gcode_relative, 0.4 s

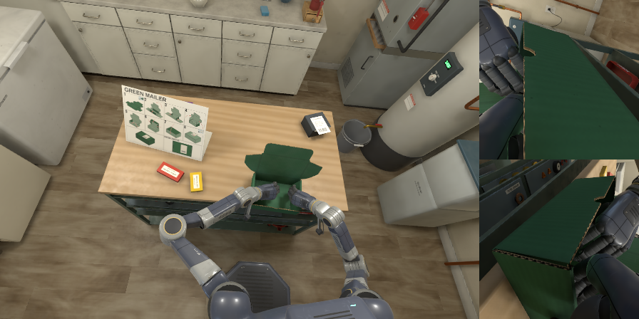R 531 -107 930, 71 -16 -68, 10 99 -14, 16, tips 11 33 121, 20 65 123, 4 62 122, -12 68 121, -28 70 110. L 549 37 898, 59 -14 -80, 9 99 -10, 34, tips 13 -23 124, 21 -72 125, 4 -71 125, -12 -72 121, -28 -73 109. Base. Camera 158 255 1972, 45 -6 -89, 5 -99 9

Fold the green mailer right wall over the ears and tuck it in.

T1 G91 G1 X0.0 Y-2.2 Z2.4 A10.7 B-0.9 C-0.6 S0.3
T1 M100 (thumb) 0.1 5.0 -1.9
T1 M100 (index) 0.1 -4.1 -1.0
T1 M100 (middle) -0.1 -4.8 -0.4
T1 M100 (ring) 0.0 -5.4 -0.4
T1 M100 (little) -0.1 -5.5 0.1
T2 G91 G1 X0.0 Y0.0 Z0.0 A0.0 B0.0 C0.0 S34.2
